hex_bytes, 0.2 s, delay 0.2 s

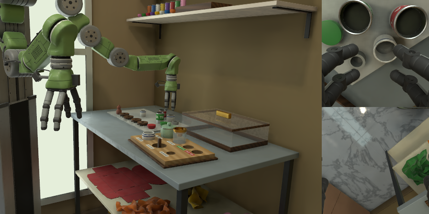R -280 220 881, 0 100 0, 16 0 99, 126, tips 18 -74 147, 18 74 147, -18 74 147, -18 -74 147. L 63 332 1698, 0 100 0, 13 1 99, 42, tips 19 29 147, 18 -29 147, -18 -28 147, -18 28 147. Base. Camera 429, 1 19 98, 100 -3 0

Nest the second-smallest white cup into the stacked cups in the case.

800800800800800800000800800800800800800800800800800800800809810807800800800AAB800800800800800800800800800800800800800800800
